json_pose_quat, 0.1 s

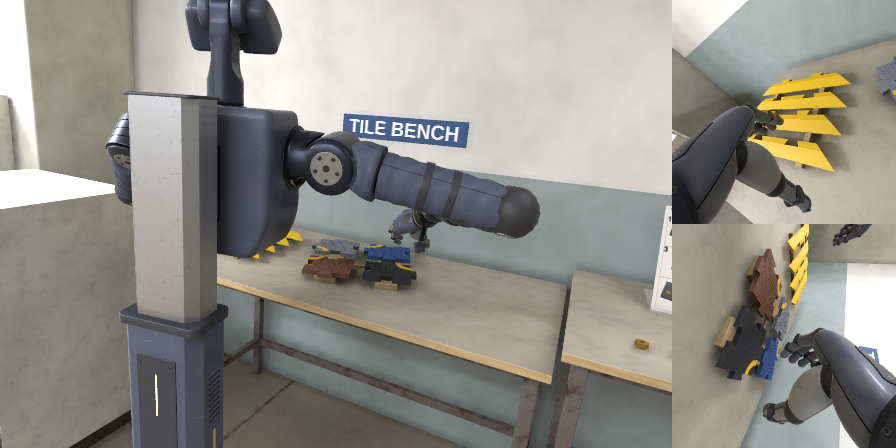R 518 -329 171, 74 -18 -65, 22 98 -2, 67, tips 14 6 125, 21 87 126, 4 88 125, -12 89 122, -28 91 109. L 552 202 192, 18 0 -98, -86 -48 -15, 96, tips 15 12 123, 21 -106 124, 4 -106 125, -13 -107 122, -28 -104 102. Base. Camera -765 -490 530, 93 28 -24, 31 -95 6
{"right": {"position": [0.518, -0.329, 0.171], "rotation": [0.417, 0.095, 0.902, -0.055], "gripper": 0.067, "thumb": [0.014, 0.006, 0.125], "index": [0.021, 0.087, 0.126], "middle": [0.004, 0.088, 0.125], "ring": [-0.012, 0.089, 0.122], "little": [-0.028, 0.091, 0.109]}, "left": {"position": [0.552, 0.202, 0.192], "rotation": [0.044, -0.856, 0.509, -0.078], "gripper": 0.096, "thumb": [0.015, 0.012, 0.123], "index": [0.021, -0.106, 0.124], "middle": [0.004, -0.106, 0.125], "ring": [-0.013, -0.107, 0.122], "little": [-0.028, -0.104, 0.102]}, "base": [0.000, 0.000, 0.000]}

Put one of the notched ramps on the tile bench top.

{"right": {"rotation": [0.418, 0.095, 0.902, -0.055], "thumb": [0.015, 0.006, 0.125], "index": [0.021, 0.088, 0.126], "little": [-0.027, 0.091, 0.109]}, "left": {"position": [0.551, 0.202, 0.192]}, "base": [0.000, 0.000, 0.094]}
